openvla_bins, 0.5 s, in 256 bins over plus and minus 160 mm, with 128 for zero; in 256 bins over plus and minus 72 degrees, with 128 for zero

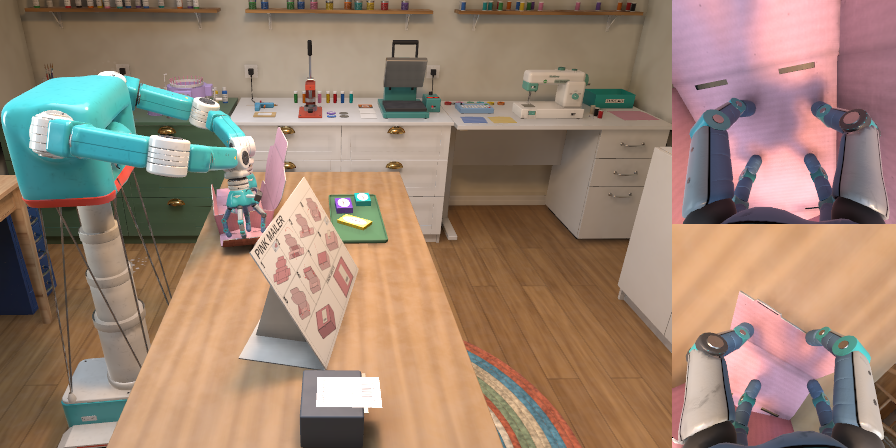R -265 22 1618, 12 97 19, -99 12 2, 86, tips 0 -50 124, 39 0 123, 0 49 124, -49 0 124. L -305 -53 1858, -2 90 43, 67 -31 68, 80, tips 0 47 123, 48 0 123, 0 -47 123, -43 0 123. Base. Camera 773, 1 -90 -43

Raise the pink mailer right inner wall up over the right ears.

133 137 109 150 126 134 201 128 128 128 144 128 129 128 128 128 128 128 128 128 128 128 128 128 128 167 128 128 128 127 128 128 128 129 128 125 128 128 128 128 128
